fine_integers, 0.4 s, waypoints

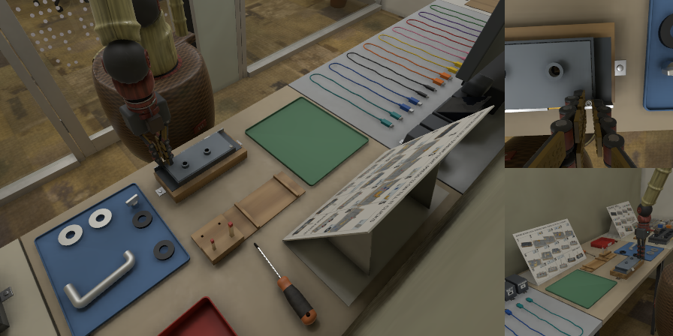R 322 -244 888, 0 0 -100, -22 -98 0, 7. Base. Camera 826 -517 1479, -39 50 -77, 80 60 -1
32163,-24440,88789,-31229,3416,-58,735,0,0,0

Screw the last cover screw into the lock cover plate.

32486,-23919,88729,-26131,17406,-11,0,-11,2,-1
